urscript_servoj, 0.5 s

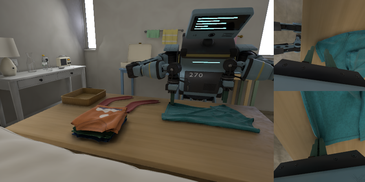R joints 105 47 -75 125 80 -98 -14, 422 -190 28, -1 -1 -100, 100 -2 -1, 3. L joints 110 33 -79 135 84 -100 8, 347 108 51, 0 0 -100, 100 -2 0, 33. Torso joints 299. Base. Camera 1346 -122 354, -92 -29 -27, -31 95 0
servoj([1.8340, 0.8259, -1.3171, 2.1831, 1.3975, -1.7103, -0.2361]) # right
rq_move(248) # right
servoj([1.9142, 0.5844, -1.3788, 2.3501, 1.4622, -1.7538, 0.1438]) # left
rq_move(178) # left
set_torso([0.299])
set_base([0.000, 0.000, 0.0000])

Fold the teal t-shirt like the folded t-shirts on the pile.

servoj([1.8323, 0.8259, -1.3183, 2.1823, 1.3959, -1.7091, -0.2371]) # right
rq_move(245) # right
servoj([1.9924, 0.5789, -1.3617, 2.2162, 1.5293, -1.7498, 0.0447]) # left
rq_move(171) # left
set_torso([0.300])
